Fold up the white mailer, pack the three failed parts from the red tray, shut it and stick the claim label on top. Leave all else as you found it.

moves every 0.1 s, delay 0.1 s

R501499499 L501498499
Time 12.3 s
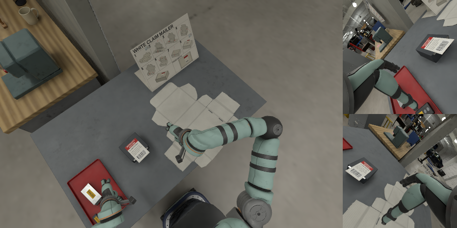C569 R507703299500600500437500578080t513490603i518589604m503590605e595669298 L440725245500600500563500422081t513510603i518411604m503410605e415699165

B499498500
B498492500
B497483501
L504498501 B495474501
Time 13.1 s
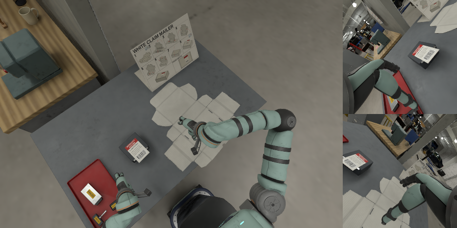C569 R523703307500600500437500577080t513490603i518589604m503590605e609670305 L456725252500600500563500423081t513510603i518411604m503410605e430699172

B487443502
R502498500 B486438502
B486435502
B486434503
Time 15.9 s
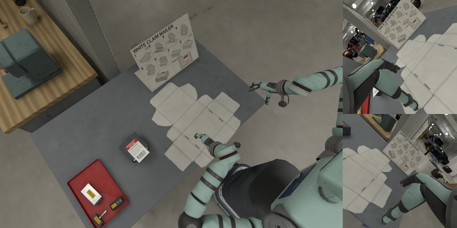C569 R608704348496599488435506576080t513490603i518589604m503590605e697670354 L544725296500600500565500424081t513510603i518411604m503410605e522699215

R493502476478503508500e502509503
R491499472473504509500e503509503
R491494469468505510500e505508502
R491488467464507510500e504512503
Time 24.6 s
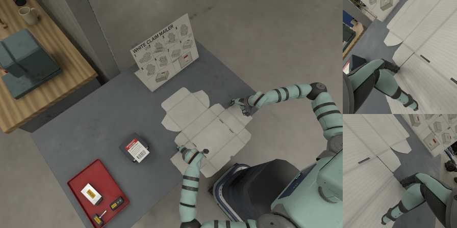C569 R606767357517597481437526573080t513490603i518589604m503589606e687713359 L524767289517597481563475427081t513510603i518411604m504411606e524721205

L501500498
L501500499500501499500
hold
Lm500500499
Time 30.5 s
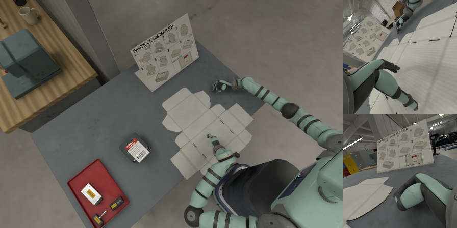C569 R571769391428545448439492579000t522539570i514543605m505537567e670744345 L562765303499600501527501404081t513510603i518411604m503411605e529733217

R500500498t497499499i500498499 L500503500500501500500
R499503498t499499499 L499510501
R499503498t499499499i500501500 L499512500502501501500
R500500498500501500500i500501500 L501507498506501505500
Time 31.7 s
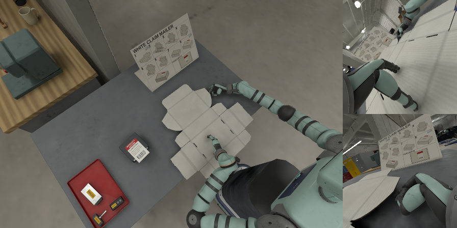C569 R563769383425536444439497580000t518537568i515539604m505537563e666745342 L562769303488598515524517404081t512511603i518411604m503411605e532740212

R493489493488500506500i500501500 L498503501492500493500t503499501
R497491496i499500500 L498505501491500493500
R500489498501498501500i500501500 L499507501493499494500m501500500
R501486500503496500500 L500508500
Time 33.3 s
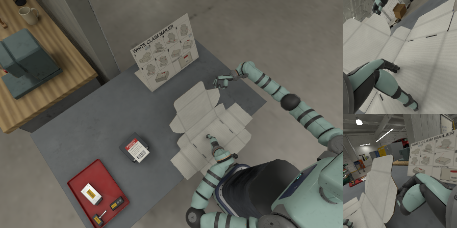C569 R568736372463549421409497541000t518537568i514541605m505537562e661727351 L562770303498600504525504403081t513511603i518411604m503410605e531737215

R510482472505486492500 Lm502500501
R507483462506490492500 Lt503498501
R507487455506494492500 Lm503500501
R510492452505497494500
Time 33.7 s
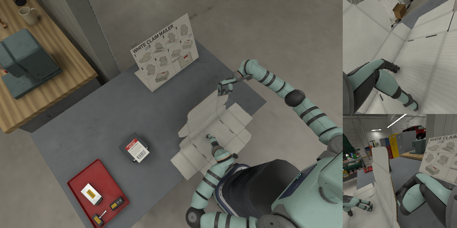C569 R572729358483560421403505524000t517537568i514540605m505537562e664721354 L562770303498600504526504403081t513511603i518411604m503410605e531737215

R514496455504499496500
R518501460502500497500
hold
R493498510499499500500
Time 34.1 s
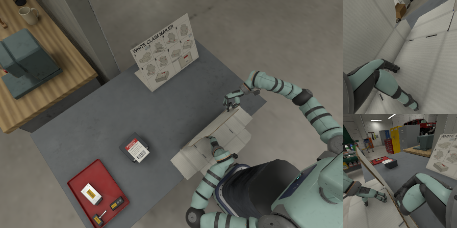C569 R579729340487565425403509524000t517537568i514540605m505537562e675723356 L562770303498600503526504403081t513511603i518411604m503410605e531737216

R482497533497499502500
R481500543496499503500 Lm502501502
R485506548496501505500
R490511550495504507500 Lt502498501
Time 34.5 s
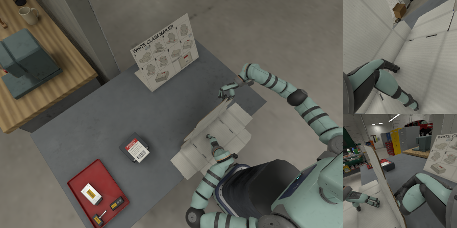C569 R572728354487561422403508523000t517537568i514540605m505537562e667721355 L562770303498600503526504403081t513511603i518411604m504410605e531737216

R492515544495507507500
R492516532496509506500 Lm502501501
R491515523496511506500
R491516519496512506500
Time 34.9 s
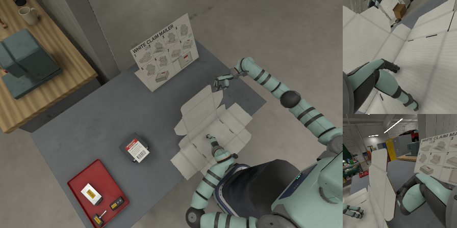C569 R568734371473552419405500532000t517537568i514540605m505537562e657720352 L562770303498600504526504403081t513511603i518411604m504410605e531737216

R492519517497512506500
R493520516497513506500
R495516511497510505500
R498507505 Lt502497501
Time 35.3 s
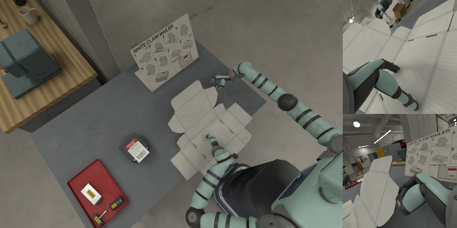C569 R564742378455545423412495548000t517537568i514540605m505537562e655724349 L562770303498600503526504403081t513511603i518411604m504410605e531737216

R499502501500502501500
hold
hold
L498490497498500498500t501497501
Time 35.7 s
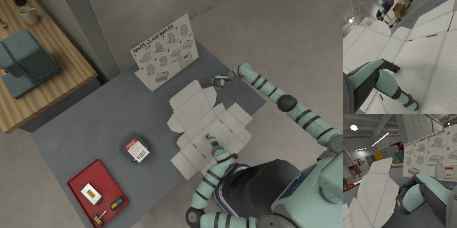C569 R563743378452544424414493551000t517537568i514540605m505537562e655726349 L562770303498600503526503403081t513511603i518411604m504410605e531737216

L492474494498499498500
L479475487500496498500t500501500m499501500
R503497498 L467487478501493497500t499502499m498500499
L461495473501492496500
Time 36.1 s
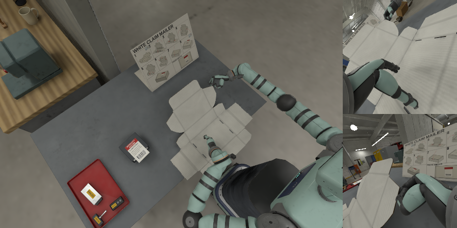C569 R563744379452544424414494551000t517537568i514540605m505537562e656726349 L555763299501600503530502405081t514509604i518411604m505411606e527731212

L459498473501491496500
L459500475502491497500
L459500476502491497500
L459500475501491497500
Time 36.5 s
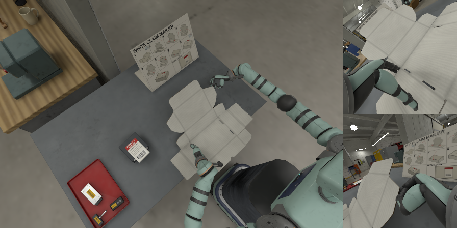C569 R563743379452544424414493551000t517537568i514540605m505537562e656726349 L537762288507600506542503410081t513510603i518411604m503411605e526724193

L461501475501492497500
L468510479502493498500
L477520485501495499500
L488520492500497499500
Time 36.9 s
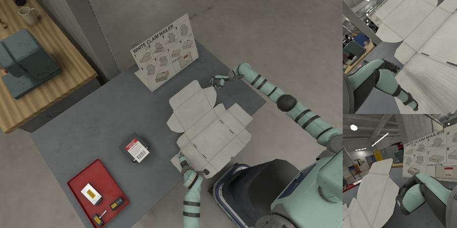C569 R563743379452544424414493551000t517537568i514540605m505537562e656726349 L521766278510599509553503415081t513510603i518411604m503411605e528718180

L497516497
L501511499
R501498498500499500500 L502511499
R500493494501495498500 L501511500
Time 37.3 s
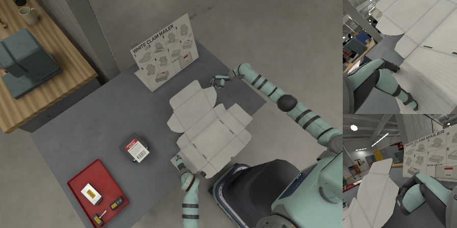C569 R564743379452544424414493550000t517537568i514540605m505537562e656726349 L519770277509599511554504416081t513510603i518411604m504410604e529720178

R500487489503490497500
R503487487504489497500 Lm499500502
R505488486504489497500
R507488486504490497500 Lm499500503
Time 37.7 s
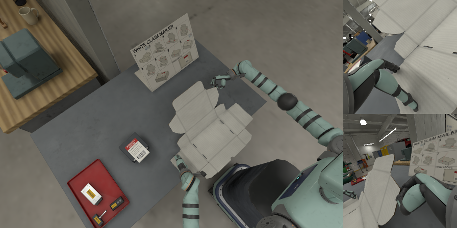C569 R565739374464549420408495538000t517537568i514540605m505537562e653722349 L519770277509599511554505416081t513511603i518411604m504411604e529721179

R507489486504490497500
R506491485503490497500 Lt500498500
R505493483503490497500
R505494481503489497500 Lm499499502
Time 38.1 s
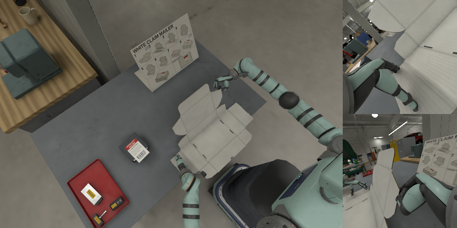C569 R569735368479555419403497523000t517537568i514541605m505537562e654720350 L519770277508599512554505416081t513511602i518411604m504411605e529721179

R504495480502489496500 Lt500500499
R502497472502488496500 Lt500502499
R501500463502487497500 Lt500504498
R502505461503489498500
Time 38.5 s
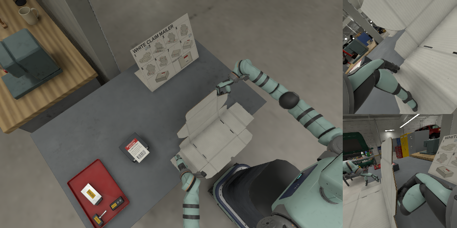C569 R571733356496559419400501506000t517537568i514540605m505537562e654720350 L519770277508599512554506416081t513511602i518411604m504411605e529721178

R502509463504493500500e513515500
R502515466505498502500 Lm499498502
R503520469506500503500
R502525475508501503500i500501500
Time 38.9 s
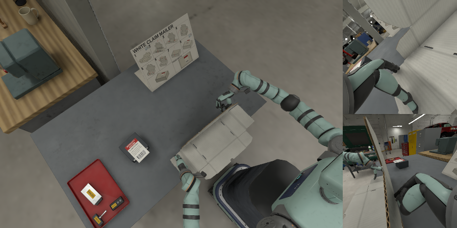C569 R573739340501565424400500498000t517537568i514540604m505537562e660728350 L519770277508599513554507416081t512514600i518411604m504410605e530721178

R500528480509503503500
R497529485509503502500 Lm498501502
R495528489510503502500i499503501 Lm498502502
R494525492510503502500i499503501 Lm498504502
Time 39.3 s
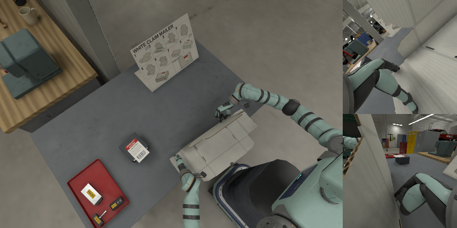C569 R573752333496575434400496502000t517537568i514541605m505537562e666737348 L519770277508599513554507416081t512515600i518411604m504407605e530721178

R494521494508502502500
R495522493506501501500 Lm500507502
R495525492504500501500i500499500 Lt502500501m501509502
R498513494503500502500i500498500 Lt502499500m502511502
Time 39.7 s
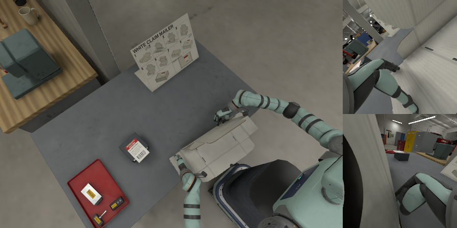C569 R572760330492582443400493504000t517537568i514544606m505537562e668741346 L519771277508599512554506416081t512517600i518411604m502405605e530722179

R502508495503500501500 Lt501497500m500510502
R503504497i501496499 Lt500496502m499510503
R501502499 Lt501496502m499511503
Ri501495498 Lt502495502m498513503
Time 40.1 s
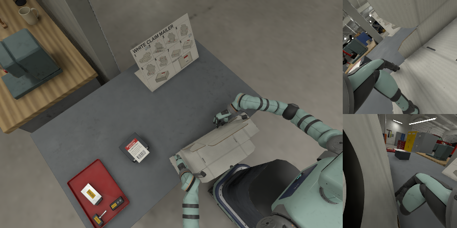C569 R572763329491584446400492504000t517537568i514543606m505537562e669744344 L518771277508599512554506416081t511518600i518411604m504406604e529721179

Ri501494498 Lt502495502
Lt502495502m498514503
Ri501495498 Lt502495502m498515503
Lt502494502m498516503
Ri500496498 Lm498517503
